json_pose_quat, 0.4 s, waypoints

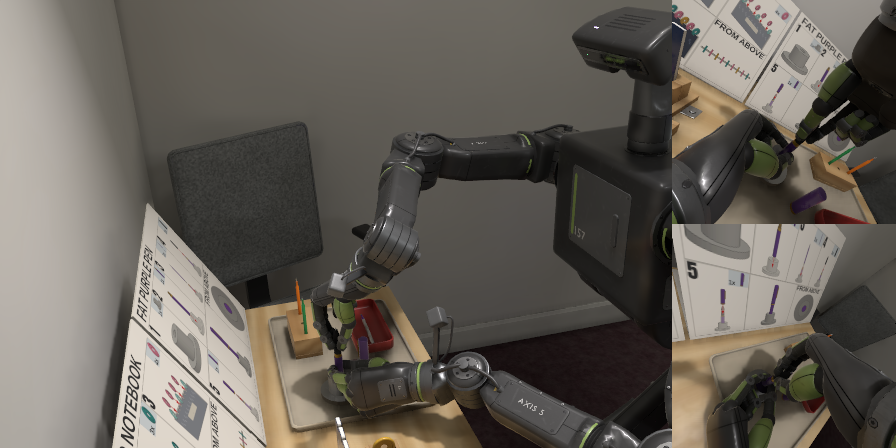R 557 8 106, 0 0 -100, 61 -79 0, 1, tips 15 38 124, 24 52 124, 5 56 125, -11 43 56, -22 42 51. L 552 11 56, 33 -90 -27, -94 -34 -1, 0, tips 15 -39 123, 16 -60 124, 7 -45 63, -10 -43 56, -22 -42 51. Base. Camera 721 919 723, -17 -90 -41, -97 22 -7
{"right": {"position": [0.557, 0.008, 0.106], "rotation": [0.001, -0.947, -0.321, -0.002], "gripper": 0.001, "thumb": [0.015, 0.038, 0.124], "index": [0.024, 0.052, 0.124], "middle": [0.005, 0.056, 0.125], "ring": [-0.011, 0.043, 0.056], "little": [-0.022, 0.042, 0.051]}, "left": {"position": [0.552, 0.011, 0.056], "rotation": [0.343, 0.653, -0.458, 0.495], "gripper": 0.000, "thumb": [0.015, -0.039, 0.123], "index": [0.016, -0.060, 0.124], "middle": [0.007, -0.045, 0.063], "ring": [-0.010, -0.043, 0.056], "little": [-0.022, -0.042, 0.051]}, "base": [0.000, 0.000, 0.000]}

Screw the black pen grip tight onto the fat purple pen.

{"right": {"position": [0.558, 0.008, 0.106], "rotation": [0.000, -0.928, -0.373, -0.001], "gripper": 0.000, "thumb": [0.015, 0.042, 0.123], "index": [0.023, 0.051, 0.124], "middle": [0.005, 0.053, 0.124], "little": [-0.021, 0.041, 0.051]}, "left": {"thumb": [0.021, -0.075, 0.102], "index": [0.028, -0.011, 0.088], "little": [-0.022, -0.042, 0.050]}}
